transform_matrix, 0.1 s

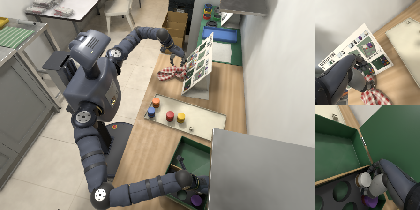R 644 -370 63, 6 -13 -99, 93 37 1, 33, tips 15 14 124, 15 79 125, 6 45 63, -10 42 57, -22 42 52. L 450 330 205, 0 0 -100, -100 0 0, 40, tips 15 -19 124, 21 -74 125, 4 -75 125, -12 -75 122, -28 -77 109. Base. Camera 470 -594 1002, -10 58 -81, 99 16 0
right matrix: -0.362 0.930 0.061 0.644 0.921 0.367 -0.128 -0.370 -0.142 0.009 -0.990 0.063; gripper: 0.033; thumb: 0.015 0.014 0.124; index: 0.015 0.079 0.125; middle: 0.006 0.045 0.063; ring: -0.010 0.042 0.057; little: -0.022 0.042 0.052
left matrix: 0.001 -1.000 -0.001 0.450 -1.000 -0.001 0.000 0.330 0.000 0.001 -1.000 0.205; gripper: 0.040; thumb: 0.015 -0.019 0.124; index: 0.021 -0.074 0.125; middle: 0.004 -0.075 0.125; ring: -0.012 -0.075 0.122; little: -0.028 -0.077 0.109
base: 0.000 0.000 0.000

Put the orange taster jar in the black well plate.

right middle: 0.006 0.043 0.071; ring: -0.010 0.041 0.062; little: -0.021 0.040 0.056
left matrix: 0.001 -1.000 0.000 0.450 -1.000 -0.001 0.001 0.330 -0.001 0.000 -1.000 0.205; index: 0.021 -0.075 0.125; middle: 0.004 -0.074 0.125; little: -0.027 -0.077 0.109
